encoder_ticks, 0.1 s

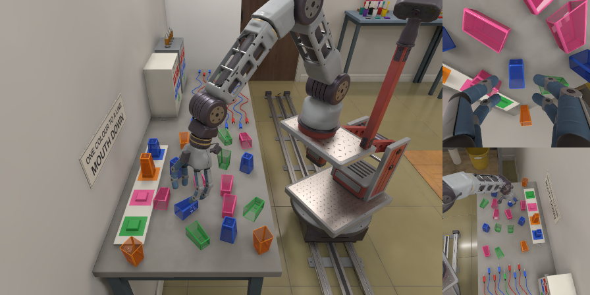R joints -10 35 96 2 30 -96, 950 123 84, 33 8 -94, -26 97 -1, 58, tips 18 -37 147, 18 37 147, -18 37 147, -18 -37 147. Torso joints 382. Base. Camera 1152 667 680, -39 -69 -61, -87 50 0
1932,2445,3141,2071,2385,950,58,18,-37,147,18,37,147,-18,37,147,-18,-37,147,382,0,0,2048

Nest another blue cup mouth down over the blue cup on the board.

1936,2460,3149,2099,2354,915,59,18,-37,147,18,37,147,-18,37,147,-18,-37,147,382,0,0,2048
